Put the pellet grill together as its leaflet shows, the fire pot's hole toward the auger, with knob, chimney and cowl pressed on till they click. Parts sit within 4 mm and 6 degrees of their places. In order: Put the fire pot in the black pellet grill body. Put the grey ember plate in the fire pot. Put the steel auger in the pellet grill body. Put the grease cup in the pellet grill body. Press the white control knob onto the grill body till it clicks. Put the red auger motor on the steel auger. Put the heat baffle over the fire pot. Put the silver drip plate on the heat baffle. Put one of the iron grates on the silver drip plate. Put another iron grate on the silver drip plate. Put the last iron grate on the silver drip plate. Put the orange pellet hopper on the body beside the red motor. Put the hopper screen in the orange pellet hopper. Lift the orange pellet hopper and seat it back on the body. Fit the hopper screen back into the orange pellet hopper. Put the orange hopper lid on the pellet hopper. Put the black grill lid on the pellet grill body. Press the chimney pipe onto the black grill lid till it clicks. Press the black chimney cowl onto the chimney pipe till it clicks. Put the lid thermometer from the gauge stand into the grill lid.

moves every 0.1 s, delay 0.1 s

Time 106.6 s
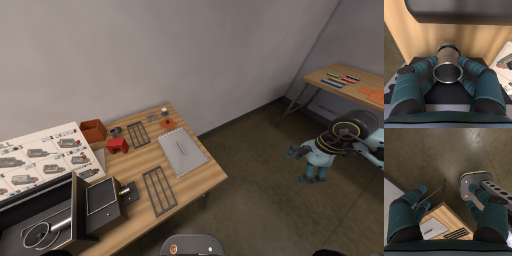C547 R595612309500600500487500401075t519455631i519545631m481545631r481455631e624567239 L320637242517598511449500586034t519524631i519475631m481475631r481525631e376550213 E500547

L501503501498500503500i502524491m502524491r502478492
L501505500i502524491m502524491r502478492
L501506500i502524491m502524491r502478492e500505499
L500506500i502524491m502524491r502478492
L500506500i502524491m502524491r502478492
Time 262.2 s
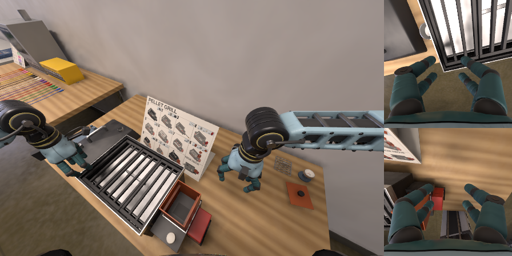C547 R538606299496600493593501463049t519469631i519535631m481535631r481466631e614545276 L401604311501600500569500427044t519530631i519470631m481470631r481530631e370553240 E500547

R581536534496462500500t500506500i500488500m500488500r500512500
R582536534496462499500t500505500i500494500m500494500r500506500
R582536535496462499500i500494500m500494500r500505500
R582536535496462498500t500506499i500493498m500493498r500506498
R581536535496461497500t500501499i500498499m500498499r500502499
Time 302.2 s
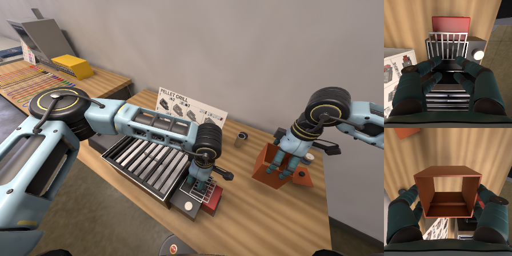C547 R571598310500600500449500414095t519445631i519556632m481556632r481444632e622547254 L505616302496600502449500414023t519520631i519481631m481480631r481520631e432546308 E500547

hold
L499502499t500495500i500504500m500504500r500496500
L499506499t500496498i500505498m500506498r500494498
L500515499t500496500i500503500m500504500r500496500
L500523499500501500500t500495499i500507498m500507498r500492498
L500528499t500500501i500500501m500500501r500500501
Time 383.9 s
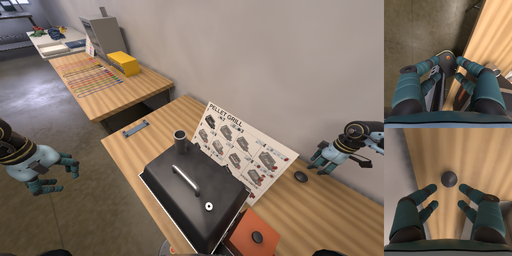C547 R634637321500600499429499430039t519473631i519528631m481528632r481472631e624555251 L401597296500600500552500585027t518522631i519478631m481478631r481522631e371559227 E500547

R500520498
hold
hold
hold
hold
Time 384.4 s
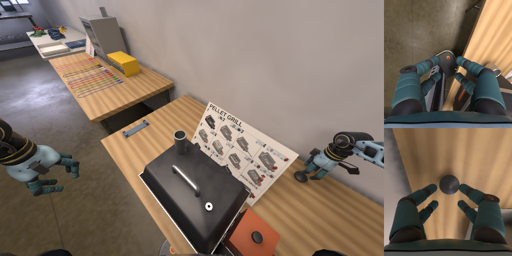C547 R634644320500600500429500430039t519473631i519528631m481528632r481472631e623555252 L401598296500600500552500585027t518522631i519478631m481478631r481522631e371559227 E500547

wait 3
R499499499
hold
hold
Rt500499500i500501500m500501500
R499501499t500491500i500509500m500508500r500492500
R498503499
R498509498i500507500
R497515498
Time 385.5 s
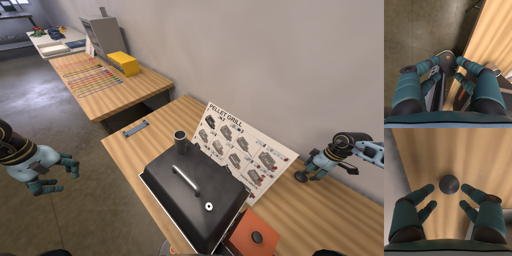C547 R634644320500600500429500430053t519465631i519534631m481534632r481466631e623555253 L401598296500600500552500585027t518522631i519478631m481478631r481522631e371559227 E500547

R498523497
R498529498
R499530498
R499528499
R500521499
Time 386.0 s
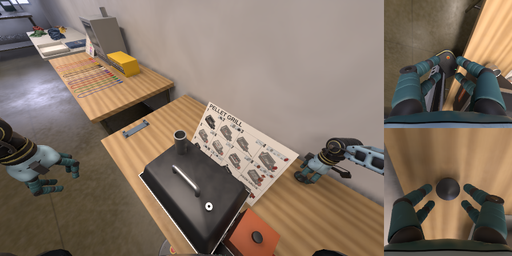C547 R633653320500600500429500430056t519464631i519536631m481535631r481464631e623557256 L401598296500600500552500585027t518522631i519478631m481478631r481522631e371559227 E500547

R500514499
hold
hold
hold
hold
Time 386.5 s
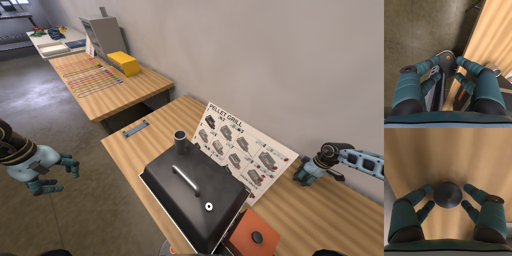C547 R633658320500600500429500430056t519464631i519536631m481535631r481464631e622559259 L401598296500600500552500585027t518522631i519478631m481478631r481522631e371559227 E500547

Rt500505500i500495500m500495500r500505500
hold
Rt500505500i500495500m500495500r500505500
Rt500505500i500495500m500494500r500505500
Rt500505500i500495500m500494500r500506500
Rt500505500i500495500m500494500r500506500
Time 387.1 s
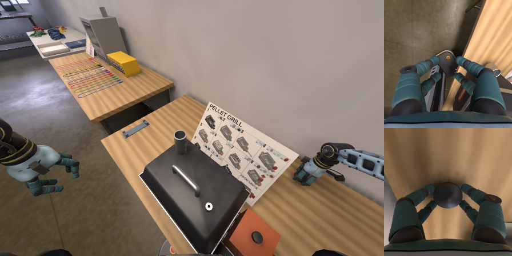C547 R633658320500600500429500430044t519470631i519530631m481529632r481470632e622559259 L401598296500600500552500585027t518522631i519478631m481478631r481522631e371559227 E500547

Rt500501499i500498499m500498499r500502499
Rt500511497i500483495m500482494r500517495
Rt500521493i500467487m500467486r500532487
Rt500528489i500459480m500458479r500541480
Ri500460481m500460480
R499498499t499526490
R499495499
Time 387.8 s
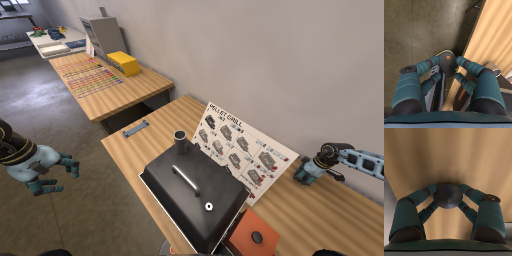C547 R633658320500600500429500430038t520474630i519527630m481526631r481474631e622559259 L401598296500600500552500585027t518522631i519478631m481478631r481522631e371559227 E500547

R500486499
R500474499
R500455499
R500438499
R499424499
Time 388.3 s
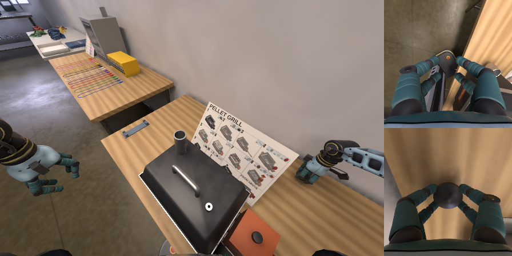C547 R633650320500600500429500430038t520474630i519527630m481526631r481474631e623556253 L401598296500600500552500585027t518522631i519478631m481478631r481522631e371559227 E500547

R500415499
R500410499
R500408499
R498409499
R494411498
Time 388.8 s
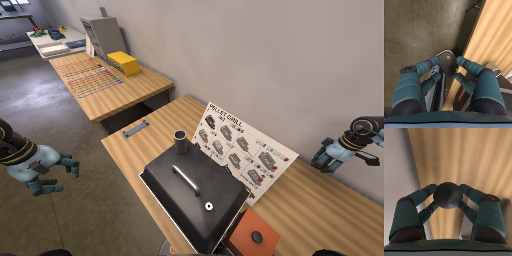C547 R633618320501600501429501430038t520474630i519527630m481526631r481474631e625553244 L401598296500600500552500585027t518522631i519478631m481478631r481522631e371559227 E500547

R484420498
R470431498
R451447499
R434460499
R421471500
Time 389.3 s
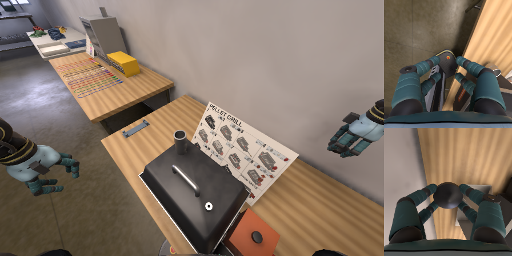C547 R624591320501600501429501430038t520474630i519527630m481526631r481474631e625550245 L401598296500600500552500585027t518522631i519478631m481478631r481522631e371559227 E500547

R414478500
R411481499e494486528 Le499500500
R409482499
R409482498
R409483498
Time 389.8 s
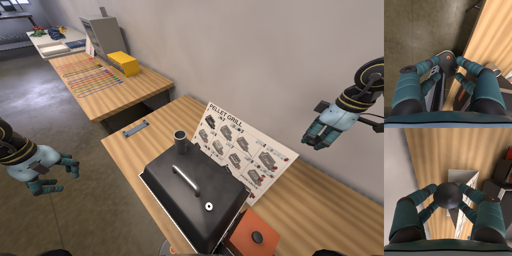C547 R592583321501600501429501430038t520474630i519527630m481526631r481474631e623545255 L401597296500600500552500585027t518522631i519478631m481478631r481522631e371559227 E500547

R408483498
R408483499e471471552
R407483499
R408483498
R408483498
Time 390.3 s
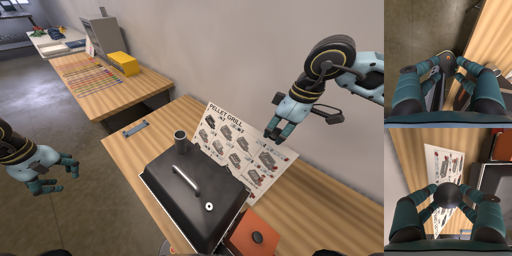C547 R558576322501600500429501430038t520474630i519527630m481526631r481474631e612535275 L401597296500600500552500585027t518522631i519478631m481478631r481522631e371559227 E500547

R408483498
R407483498
R407483498e431474541
R407484498
R409485498
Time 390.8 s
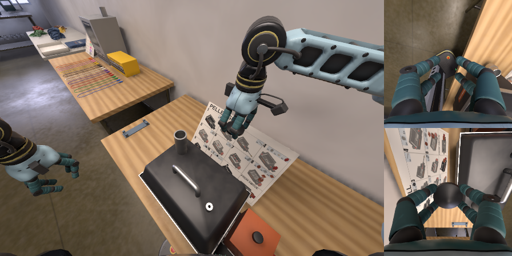C547 R524570322502600500429501430038t520474630i519527630m481526631r481474631e589525293 L401597296500600500552500585027t518522631i519478631m481478631r481522631e371559227 E500547

R414489498
R422496498
R437504498
R454511498
R472513498
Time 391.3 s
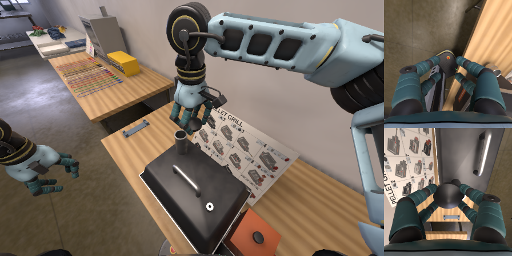C547 R496567323502600499429501430038t520474630i519527630m481526631r481474631e568521299 L401597296500600500552500585027t518522631i519478631m481478631r481522631e372559227 E500547

R486512498t499525491i501460481m501460480r501539480
hold
hold
hold
Ri501460481m501460480r501539480
